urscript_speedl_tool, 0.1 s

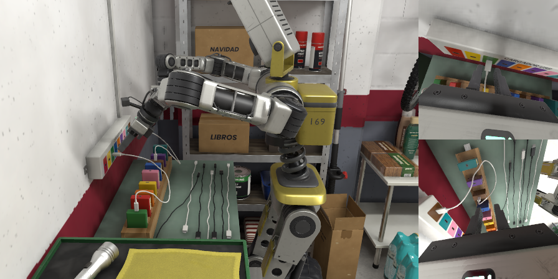R -164 436 1399, 0 98 -18, 100 0 -2, 27. L -281 457 1145, -64 77 1, 1 0 100, 26. Base. Camera 703, 0 35 93, 100 0 0

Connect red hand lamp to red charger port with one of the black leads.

speedl(in_tool([0.000, 0.000, 0.000, 0.00, 0.00, 0.00]), a=5) # right
rq_move(192) # right
speedl(in_tool([-0.027, -0.044, -0.169, 0.30, -0.08, -0.50]), a=5) # left
rq_move(195) # left
set_base([0.000, 0.000, 0.00])
